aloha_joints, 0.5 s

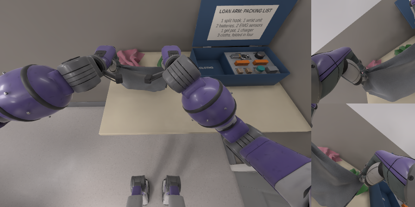R joints 54 18 -43 123 -11 -86 45, 534 -42 943, 42 1 -91, 91 3 42, 0, tips 14 42 123, 21 48 125, 2 49 125, -12 47 122. L joints 71 54 -60 129 7 -72 70, 534 159 944, 42 -1 -91, -91 3 -42, 0, tips 15 -35 124, 21 -48 125, 3 -45 125, -13 -47 122. Torso joints 422. Base. Head 0 60. Camera 156 0 1286, 50 0 -87, 0 -100 0
[1.231, 0.947, -1.048, 2.256, 0.128, -1.254, 1.223, 0.00, 0.015, -0.035, 0.124, 0.021, -0.048, 0.125, 0.003, -0.045, 0.125, -0.013, -0.047, 0.122, 0.946, 0.315, -0.754, 2.153, -0.185, -1.494, 0.777, 0.00, 0.014, 0.042, 0.123, 0.021, 0.048, 0.125, 0.002, 0.049, 0.125, -0.012, 0.047, 0.122, 0.422, 0.000, 0.000, 0.000, -0.001, 1.049]

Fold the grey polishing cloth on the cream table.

[1.248, 1.017, -1.057, 2.317, 0.208, -1.259, 1.227, 0.00, 0.018, -0.065, 0.111, 0.018, -0.030, 0.115, 0.005, -0.038, 0.121, -0.013, -0.047, 0.122, 0.943, 0.290, -0.764, 2.199, -0.163, -1.579, 0.758, 0.00, 0.019, 0.069, 0.109, 0.019, 0.031, 0.116, 0.005, 0.040, 0.120, -0.012, 0.048, 0.122, 0.421, 0.000, 0.000, 0.000, -0.001, 1.049]
